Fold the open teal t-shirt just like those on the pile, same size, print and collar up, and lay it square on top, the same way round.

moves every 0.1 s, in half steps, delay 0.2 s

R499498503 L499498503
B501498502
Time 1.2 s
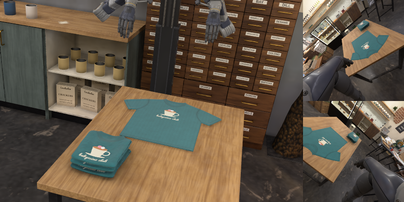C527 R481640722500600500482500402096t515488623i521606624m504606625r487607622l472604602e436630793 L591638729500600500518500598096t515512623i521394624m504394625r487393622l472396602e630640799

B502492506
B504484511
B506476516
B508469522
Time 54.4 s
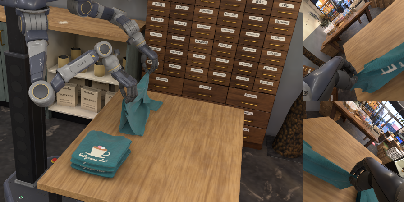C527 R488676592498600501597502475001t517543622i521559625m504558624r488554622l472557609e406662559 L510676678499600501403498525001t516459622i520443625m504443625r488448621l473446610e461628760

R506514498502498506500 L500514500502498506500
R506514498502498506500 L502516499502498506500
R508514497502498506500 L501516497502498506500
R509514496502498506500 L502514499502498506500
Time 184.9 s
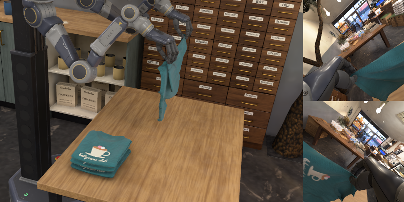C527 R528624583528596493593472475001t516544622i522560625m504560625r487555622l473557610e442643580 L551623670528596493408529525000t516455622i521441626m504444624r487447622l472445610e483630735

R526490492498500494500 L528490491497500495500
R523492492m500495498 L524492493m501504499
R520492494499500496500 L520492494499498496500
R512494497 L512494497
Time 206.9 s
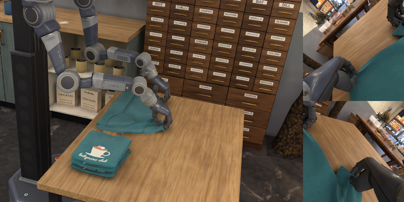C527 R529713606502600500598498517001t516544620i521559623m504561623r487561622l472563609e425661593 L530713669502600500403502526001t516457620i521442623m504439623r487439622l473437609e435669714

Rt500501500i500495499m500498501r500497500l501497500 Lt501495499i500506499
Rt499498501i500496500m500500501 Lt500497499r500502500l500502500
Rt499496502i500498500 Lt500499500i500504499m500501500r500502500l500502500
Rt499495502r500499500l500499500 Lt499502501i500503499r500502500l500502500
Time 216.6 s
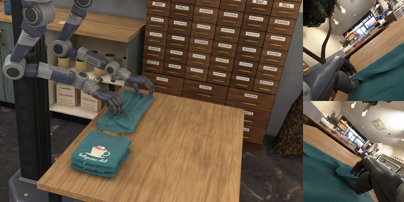C527 R477707618549584475575446462023t515528624i521566626m504566625r487567622l472569609e358661621 L512709675553584486419555521022t514472624i521435625m504434625r487433622l472432609e391664709

R478492507502496506500 L476492507502500506500
R475490509503494508500t500498500i500502500m500502500r500502500l500502500e476482518 L471490507503500508500t500502500i500498500m500498500l500498500
R474484508504494509500 L472484509504500509500r500499500
R474478505505492511500t500498500i500502500m500502500r500502500l500502500 L472478509503500512500t500502500i500498500m500498500r500498500l500498500
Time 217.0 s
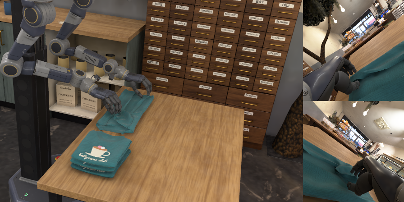C527 R474706619547585477577448463028t515525624i521568626m504569625r487569622l472571609e354659622 L508708676550585487417552522027t515474624i521432625m504432625r487431622l472430609e388663710

R478472500507490514500 L474470508503500515500
R482464495507488514500t500498500i500502500m500502500r500502500l500502500 L477462506504500517500t500502500i500498500m500498500r500498500l500498500
R488458489506486516500 L485458503507500517500m500499500
R491458487507486517500t500498500i500502500m500502500r500502500l500502500 L488456501505500518500t500502500i500498500m500498500r500498500l500498500
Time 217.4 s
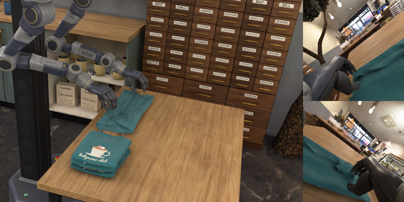C527 R468701620540590484584457466032t515523624i521571626m504571625r487571622l472573609e349654627 L501703678542590489413544523031t515476624i521430625m504430625r487429622l472428609e383660711

R498460487506488516500r500501500 L493458500503500515500m500499500
R501466487503490512500 L497464502503500512500
R500480493503494508500 L498478501
hold
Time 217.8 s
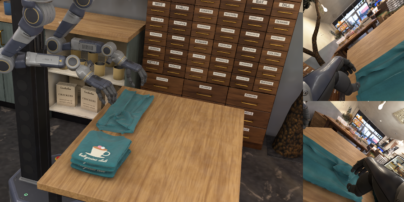C527 R466692618530595491591469473036t515521624i521573626m504573625r487573622l472575609e349656620 L498694678530595492408531524035t515478624i521428625m504428625r487427622l472425609e384661710

hold
hold
hold
hold
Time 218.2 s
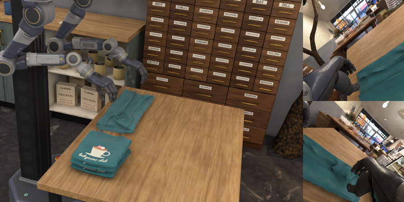C527 R466690617527596493593472475037t515521624i521573626m504573625r487573622l472575609e350657618 L498691678527596493407528524035t515478624i521428625m504428625r487427622l472425609e386662710

L500500500
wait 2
R499496510498494501500t501501500i500498500r500499500l500499500 L504500502501506502500t500499500r500501500l500501500
R502492521498488501500t501505499i500496499m500499499 L508498502502512503500i500501500m500501500
R504490524499486503500t500501500i500499500m501500500r500499500 L510496501503516501500
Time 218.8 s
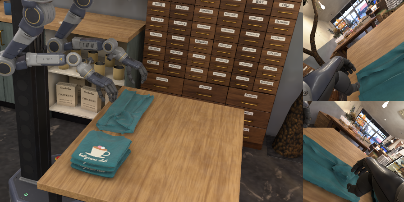C527 R466690617527596493593472475037t515521624i521573626m504573625r487573622l472575609e350657618 L498691678527596493407528525035t515478624i521428625m504428625r487427622l472425609e386662710

R505490526498484504500m500499500 L511496502503518501500
R504490528498482504500 L511498502504520502500
R503490529499480503500 L511496502504522502500
R504490531498476504500 L512496504504524502500
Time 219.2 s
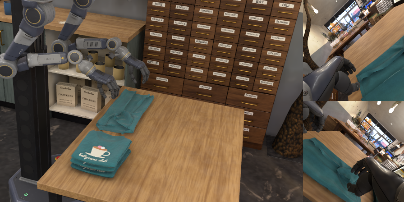C527 R467688623525597494596474487034t515523624i521571626m504572625r487572622l472574609e352659615 L501691679525597492411526537034t515477624i521428625m504429625r487428622l472426609e391664711

R506490534498476504500 L514498503504528502500
R507490536498474504500 L513498501504530502500
R507492539498472504500 L514498503505530504500
R507492539498470504500 L514498503507532503500
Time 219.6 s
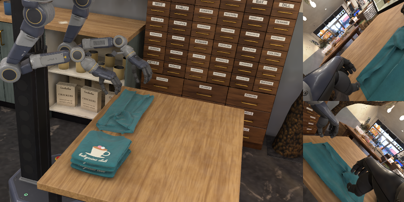C527 R468686630523597497597477505034t515522624i521571626m504572625r487572622l472574609e357662612 L504690679521597490420523555034t515477624i521428625m504429625r487428622l472426609e399667712

R508494540498470504500 L514498503507532503500
R509496542497470507500 L514498503505534504500
R510498544497468507500 L514498503505536504500
R511500545498466504500 L515498504507534503500
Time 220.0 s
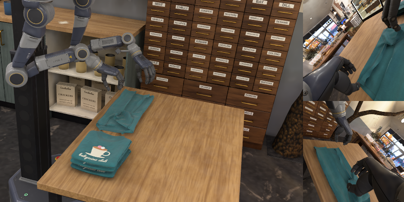C527 R470684639520598500594481527034t515522624i521571626m504572625r487572622l472574609e364665609 L507690679516598490436518574034t515477624i521428625m504429625r487428622l472426609e410670711

R511500545498466504500 L514500503507534503500
R512500547499468506500 L514504503505536504500
R513502549497468507500 L515508504505536504500
R513504549496468505500 L515510504505534504500
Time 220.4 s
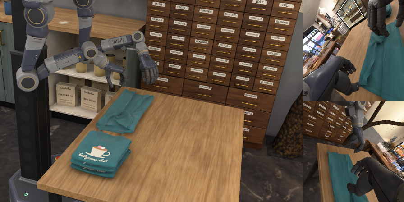C527 R473685650516599502585485551034t515522624i521571626m504572625r487572622l472574609e376669608 L510691680511599491458513590034t515477624i521428625m504429625r487428622l472426609e424671711

R515506548498468504500 L512514504504532502500
R515506548499468506500 L509516503506532501500
R515506548499468506500 L507516500507530503500
R514506546498470504500 L504514499507528503500
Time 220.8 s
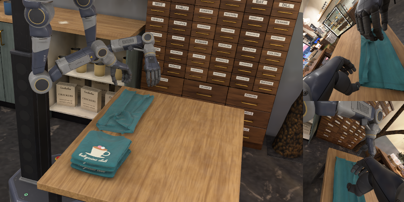C527 R476686661510599503570490571034t515522624i521571626m504572625r487572622l472574609e390671608 L513694681506600492483509598034t515477624i521428625m504429625r487428622l472426609e436669711

R514508546498472504500 L503514501504528502500
R514510546498474504500 L500514500504526502500
R514510543498476504500 L499514498504522502500
R514512543499478503500 L499514498504520502500
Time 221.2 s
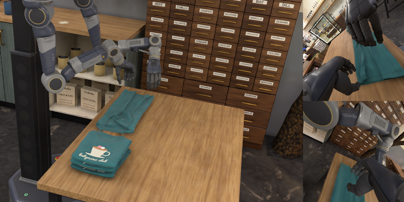C527 R479688671506600503552495585034t515522624i521571626m504572625r487572622l472574609e404670609 L515697682502600495506505600034t515477624i521428625m504429625r487428622l472426609e445667712

R514516543499480503500 L500514500504520502500
R513520542499482503500 L500514500503516501500
R513524537499482503500 L500512500503512501500
R510524529499484503500 L497514499
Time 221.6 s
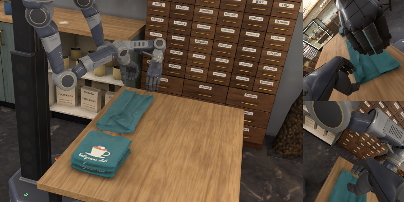C527 R483691681502600502537498593034t515522624i521571626m504572625r487572622l472574609e416667611 L515701682500600498521502598034t515477624i521428625m504429625r487428622l472426609e450665713

R507524524500488500500 L499514498500502500500
R504524517500494500500 L499512498
R502526511 L497512499
R502526506 L497512499
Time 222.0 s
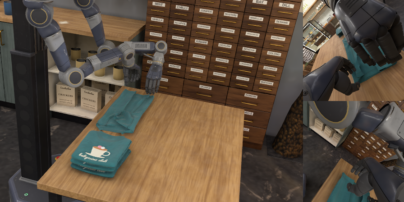C527 R485697688500600501526499596034t515522624i521571626m504572625r487572622l472574609e423664613 L515704682500600499525502597034t515477624i521428625m504429625r487428622l472426609e451664713

R502528506 L499510498
R499528506 L499510498
R498528504 L497510499
R498528501 L497508499
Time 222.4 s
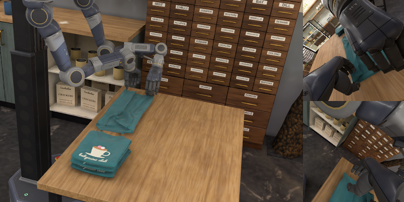C527 R486704690500600501526499596034t515522624i521571626m504572625r487572622l472574609e424664614 L515707682500600498525502597034t515477624i521428625m504429625r487428622l472426609e451664713

R498522501 L497508499
R497512499
hold
hold
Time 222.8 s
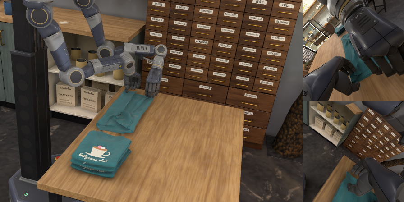C527 R486709691500600501526499597034t515522624i521571626m504572625r487572622l472574609e423664615 L515709682500600499525502597034t515477624i521428625m504429625r487428622l472426609e451664713

R499498498
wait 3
L496498498
hold
hold
L499498498
hold
R499500498 L499500498
R499504498 L496506498
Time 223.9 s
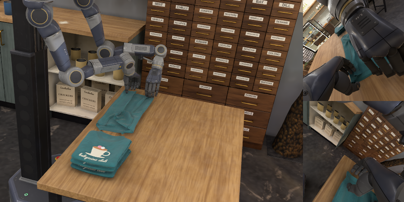C527 R486710690500600501526499596034t515522624i521571626m504572625r487572622l472574609e423664615 L515709682500600498525502597034t515477624i521428625m504429625r487428622l472426609e451664713

R499506498 L496508498
R496504498 L496506498
R496502498 L499504498
hold
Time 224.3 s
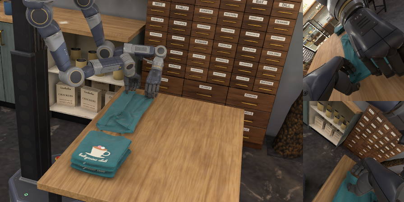C527 R486711690500600501526499596034t515522624i521571626m504572625r487572622l472574609e423664615 L515711681500600498525502597034t515477624i521429625m504429625r487428622l472426609e451664713

hold
R497500499
hold
R497502499
R497504499 L497500499
R497508499 L497502499
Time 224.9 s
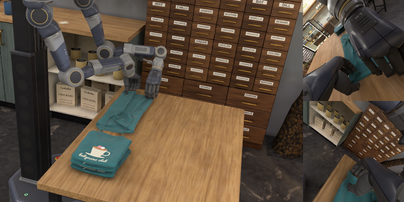C527 R486711690500600501526499596034t515522624i521571626m504572625r487572622l472574609e423664615 L515711681500600498525502597033t515477624i521429625m504429625r487428622l472426609e451664713

R499510498
R498512497 L499502498
L499502498
L499502498i500500501
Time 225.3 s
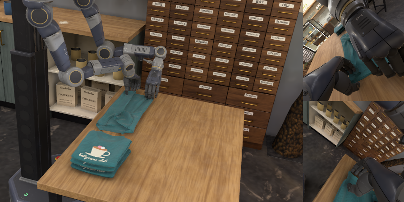C527 R486712690500600501526499596034t515522624i521571626m504572625r487572622l472574609e423664615 L515711681500600498525502597033t515477624i521429625m504429625r487428622l472426609e451664713

hold
Rt500499501 L497502499
R496510498 Lm500499500
Li500498500
R496510498
hold
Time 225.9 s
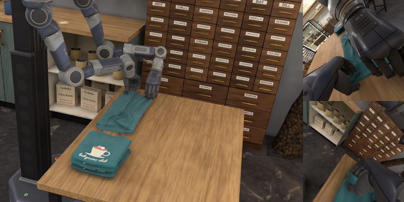C527 R486712690500600501526499596034t515523624i521571626m504572625r487572622l472574609e423664615 L515712681500600498525502597033t515477624i521430625m504429625r487428622l472426609e451664713

Li500498500
hold
Li500498500
hold
Rt500502499i500497499r500494500l501493500 Lt500498500i500501500m500501500r500506500l500506500
Rt501507499i500495499m500499500 L499504498t501493499i500503500m500502500
R496508498t500501500i500499500m500501500l500496500 Lt500499500i500499500m500501500
R497508499t501508499i500497500m500499500l500499500 L498502501t500494499i500503500m500502500r500502500
Rt501515496i499493498m500496499r500499500 Lt499501500i500501500r500498500l500497500
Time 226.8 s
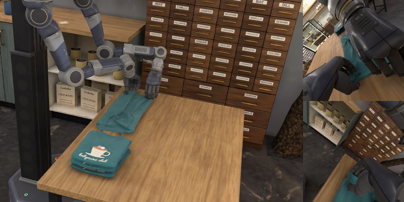C527 R486712690500600501526499596030t515524624i521568625m504571625r487567622l473568609e423664615 L515712681500600498525502597028t515474624i521431625m504430625r487433622l472431609e451664713

Rt502521494i499490497m500494498l500499500 Lt500496499i500502500r500501500l500501500
R497508499t502517495i500492498m500495499r500498500l500498500 L498504501t500501501m500502500r500499500l500499500
Ri500495499m500496499r500498500l500497500 Lt500496500m500501500r500503500l500503500
R497504499t501504500i500497500m500497500r500497500l500497500 Lt501489498i500506499m500503499
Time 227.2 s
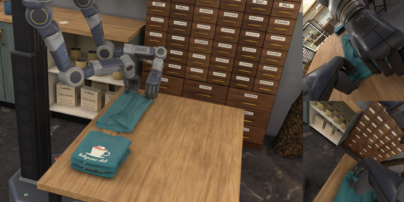C527 R486713690500600501526499596010t516539620i520561623m504567624r487566622l472568609e423664615 L515712681500600498525502597025t515472623i521432625m504431625r487433622l472431609e451664713

R497506499t500500501i500498500r500497500l500497500 Lt501484495i500509498m500505498r500503500l501503500
R497508499t500497502i500499501m500499501r500497500 Lt501490497i500507499m500504499r500503500l501503500
R497510499t499496502i500500501r500497500l500498500 L498504501t500499500i500502500m500502500l500503500
Rt499494503i500501501l500498500 L498504501t499505502i500499501m500500501r500502500
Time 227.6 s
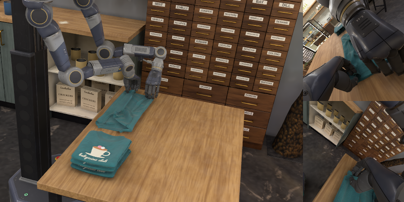C527 R486713690501600501526499596006t516541620i521560624m504565624r487562622l472564609e423664615 L515712681500600498525502597008t516460621i521438624m504435624r487436622l472434609e451664713

Rt499494503r500498500l500498500 Lt499506502r500502500l500502500
R496510498t499494502i500502500r500499500l500499500 Lt500505502i500498501l500501500
Rt499492503i500503501m500500501r500502500l500502500 Lt500505502m500499501r500499500l500498500
Rt499491503i500503501m500499501r500504500l500504500 Lt500506502i500498501m500500501r500496500l500496500
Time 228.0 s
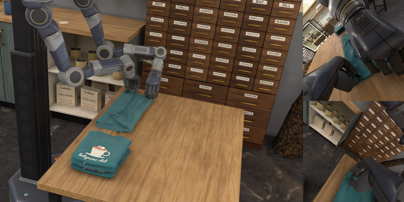C527 R486713691501600502526498596007t516540622i521560625m504565624r487560622l472562609e423664615 L515712681500600498525502597011t515463622i521438624m504436624r487439622l472437609e451664713

Rt499490503i500503501r500504500l500504500
R497510495t499494502i500499500r500497500l500497500 Lt500499500r500503500l500503500
Rt499499501i500497499m500499499r500495500l500495500 Lt500493498i500501500m500501500
Rt500501500i500496499 L498504501t501488496i500503499m500502499
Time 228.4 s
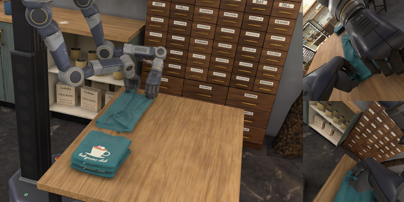C527 R486712691501600502526498596009t516539622i521563625m504564625r487563622l472565609e423664615 L515712681500600498525502597016t515469624i521438625m504436625r487436622l472434609e451664713

Rt499499500 Lt501491497
R496508498t499498501 Lt500496499i500502500
Ri500499500 L498502501i500501500
hold
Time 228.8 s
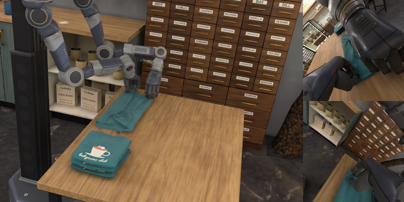C527 R486713690501600501526499596006t516540621i521560625m504563624r487558622l472560609e423664615 L515712681500600498525502597005t516458621i521440624m504438624r487440622l472438609e451664713

Rt499497501 Ll500501500
Rt499496502r500499500 Lt500501501i500500501r500501500
Rt499500500i500497499m500499500 Lt500497499i500502500m500501500
Rt500507498i500494498m500497500 Lt501490496i499506498m500503499l500501500
Rt501513495i500491497m500495499l500499500 Lt501487495i499508497m500504499
Lr500501500
Rt501512495i499491497m501496498r500499500l500499500
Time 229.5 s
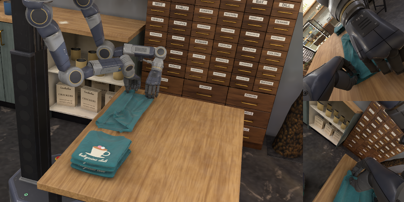C527 R486713690501600501526499596005t516541622i521559625m504562625r487558622l472560609e423664615 L515712681500600498525502597002t516457621i521440624m504439624r487441622l472439609e451664713

Ri499490497l501499500 Lt502489496m500503500l501501500
Rr500499500
Rm500497499 Li500509497r500501500l500501500
Rt501512495r500499500l500499500 Lt501488495m501503499l500501500
Lr500501500l500501500
Rt501513495
Lm500503499l500501500
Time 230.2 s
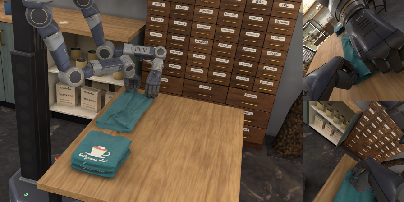C527 R486713690500600501526499596002t516542621i521559625m504560624r487556622l473558609e423664615 L515712681500600498525502597000t516455621i521440624m504442624r487443622l472441609e451664713

Lr500501500
R496504498m500496499r500499500 L498498501
R496496498500498500500i500489496 L497490499502502499500
R495488496 L498484497i499510497
R496480493502500499500t501513495i499489496l500499500 L497478495502500499500
R496474493 L497474495
